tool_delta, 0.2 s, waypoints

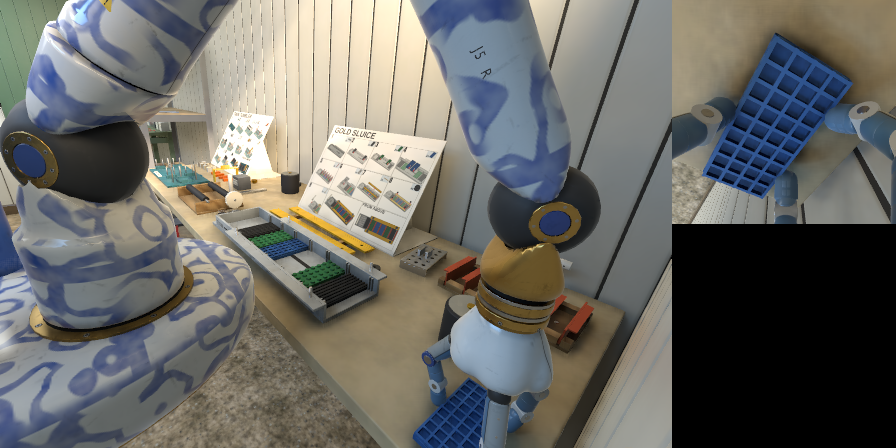R 168 326 229, 1 100 -1, 64 -1 -77, 65, tips 0 -45 147, 32 21 146, -32 20 146. Base. Camera 348, 2 38 93, 100 -4 0

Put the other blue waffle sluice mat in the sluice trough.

R500499459500500500485t500511498i496491498m503493499 B500500500
